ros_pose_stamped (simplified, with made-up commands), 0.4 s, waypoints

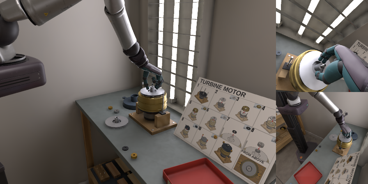R 646 -164 199, 0 1 -100, 84 -55 0, 32, tips 15 23 124, 24 70 126, 7 70 125, -10 40 66, -21 39 59. Base. Camera -192 -754 572, 72 59 -37, 63 -78 -1
pose: {position: {x: 0.6462, y: -0.1644, z: 0.1988}, orientation: {x: -0.880, y: -0.475, z: -0.003, w: 0.003}}
gripper: {position: 0.0319}
thumb: {thumb_x: 0.0153, thumb_y: 0.0231, thumb_z: 0.1239}
index: {index_x: 0.0236, index_y: 0.0701, index_z: 0.1257}
middle: {middle_x: 0.0067, middle_y: 0.0698, middle_z: 0.1254}
ring: {ring_x: -0.0097, ring_y: 0.0402, ring_z: 0.0663}
little: {little_x: -0.0214, little_y: 0.0393, little_z: 0.0595}
base: {forward: 0.0000, left: 0.0000, turn_left: 0.000}

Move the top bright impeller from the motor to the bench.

pose: {position: {x: 0.6461, y: -0.1645, z: 0.1968}, orientation: {x: -0.880, y: -0.475, z: -0.004, w: 0.002}}
gripper: {position: 0.0235}
thumb: {thumb_x: 0.0153, thumb_y: 0.0271, thumb_z: 0.1249}
index: {index_x: 0.0236, index_y: 0.0641, index_z: 0.1257}
middle: {middle_x: 0.0067, middle_y: 0.0648, middle_z: 0.1254}
ring: {ring_x: -0.0098, ring_y: 0.0403, ring_z: 0.0667}
little: {little_x: -0.0212, little_y: 0.0394, little_z: 0.0601}
base: {forward: -0.0001, left: 0.0001, turn_left: 0.000}
